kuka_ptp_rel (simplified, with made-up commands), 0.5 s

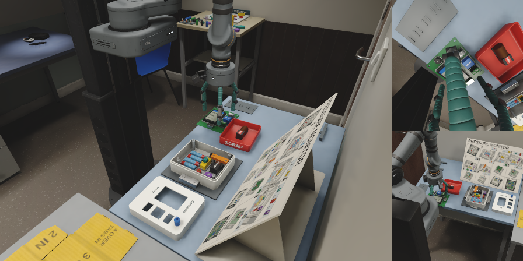R joints -63 82 56 124 -20 0 -88, 411 48 29, 1 0 -100, 100 -1 1, 113. Torso joints 868. Base. Camera 797 -723 588, -43 68 -60, 85 53 -1

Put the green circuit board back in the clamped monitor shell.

PTP_REL {A1 -2.91, A2 2.99, A3 3.58, A4 -3.61, A5 -0.16, A6 0.04, A7 0.06}
